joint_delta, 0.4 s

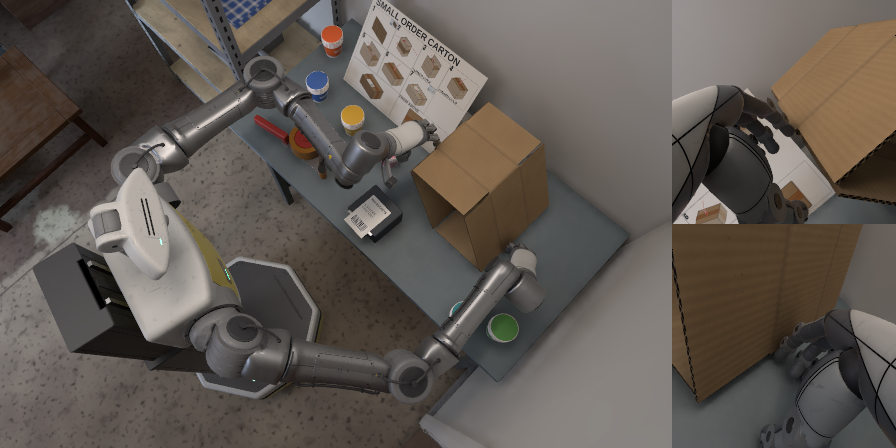R joints 49 51 -38 66 79 -57 -19, 780 -412 18, -2 3 -100, 86 52 0, 63, tips 12 13 134, 31 98 135, 7 88 135, -11 89 131. L joints 81 28 -71 102 31 -92 87, 714 -46 234, 29 4 -96, -96 0 -29, 64, tips 12 -13 134, 32 -97 135, 7 -89 135, -11 -89 131. Torso joints 653. Base. Camera 284 -457 1374, 12 30 -95, 83 -55 -7

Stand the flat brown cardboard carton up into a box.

R493491528498551492486500t500500500i498499500m500500500r500500500 L553423498409517490504496t500500500i496508500m500500500r500499500 T499 B500500500
